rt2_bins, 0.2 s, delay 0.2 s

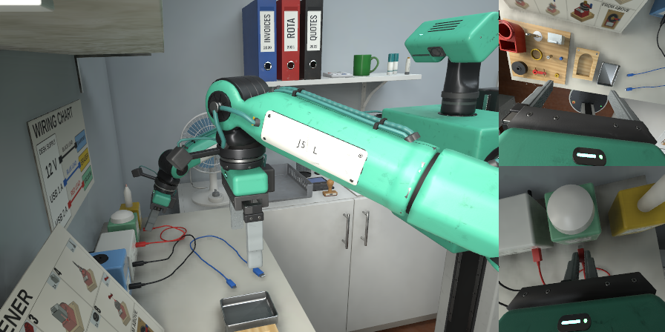R 808 -323 46, 44 1 -90, -1 -100 -2, 11. L 622 213 257, 0 0 -100, 0 -100 0, 110. Base. Camera 720 683 523, -21 -93 -29, -97 23 -3

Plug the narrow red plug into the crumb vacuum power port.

0 132 128 128 128 128 128 255 128 128 128 128 128 128 0 128 128 128
